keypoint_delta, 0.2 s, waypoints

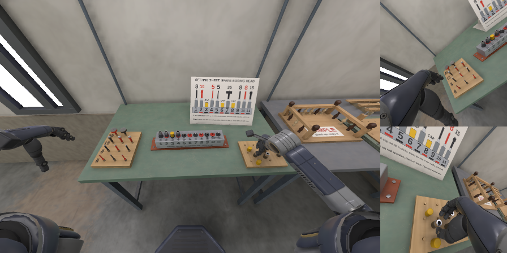R 349 546 361, -1 100 0, 48 1 88, 27, tips 15 26 124, 24 68 125, 6 68 125, -10 41 66, -21 39 59. L -438 361 235, 0 100 0, 0 0 -100, 96, tips 15 12 123, 21 -106 124, 4 -106 125, -13 -107 122, -28 -104 102. Base. Head 0 46. Camera 616, 0 72 70, 100 0 0

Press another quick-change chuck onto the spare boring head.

R500513500505501508497501493t500504500i500495500m500495500r500500499l500501499 B500500500
